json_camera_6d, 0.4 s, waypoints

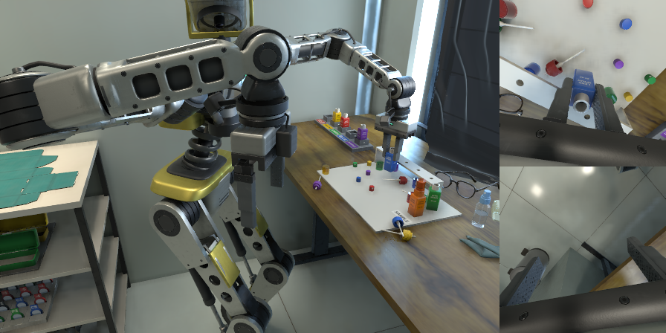R 22 46 546, 3 90 44, 38 -42 82, 110. L 436 -36 1127, 3 90 43, -57 -34 75, 27. Base. Camera 569, -3 -90 -44
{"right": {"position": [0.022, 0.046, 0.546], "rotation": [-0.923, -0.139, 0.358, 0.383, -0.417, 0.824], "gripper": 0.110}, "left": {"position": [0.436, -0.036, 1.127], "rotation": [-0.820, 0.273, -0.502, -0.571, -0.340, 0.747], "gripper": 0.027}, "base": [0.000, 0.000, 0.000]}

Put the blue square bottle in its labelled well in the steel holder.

{"right": {"position": [0.021, 0.046, 0.546], "rotation": [-0.923, -0.139, 0.358, 0.383, -0.417, 0.824], "gripper": 0.110}, "left": {"position": [0.432, -0.103, 1.128], "rotation": [-0.755, 0.310, -0.579, -0.655, -0.307, 0.690], "gripper": 0.000}, "base": [0.000, 0.000, 0.000]}
